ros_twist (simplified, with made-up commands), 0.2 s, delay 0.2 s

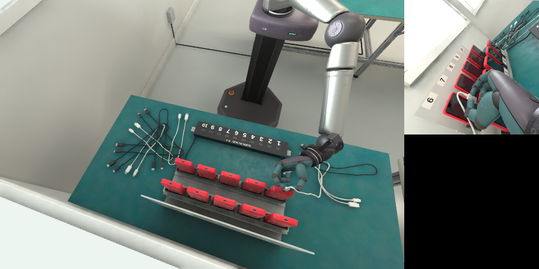R 812 188 161, 100 1 -1, 1 -100 -7, 2, tips 17 34 107, 18 56 109, 7 45 63, -10 43 56, -22 42 51. Base. Camera 985 17 754, -41 -21 -89, -35 93 -6

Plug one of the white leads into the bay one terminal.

twist: {linear: {x: 0.004, y: 0.002, z: -0.012}, angular: {x: 0.00, y: 0.00, z: 0.00}}
gripper: {position: 0.000}
thumb: {thumb_x: 0.000, thumb_y: 0.000, thumb_z: 0.000}
index: {index_x: 0.000, index_y: 0.000, index_z: 0.000}
middle: {middle_x: 0.000, middle_y: 0.000, middle_z: 0.000}
ring: {ring_x: 0.000, ring_y: 0.000, ring_z: 0.000}
little: {little_x: 0.000, little_y: 0.000, little_z: 0.000}
cmd_vel: {linear: {x: 0.000, y: 0.000}, angular: {z: 0.00}}
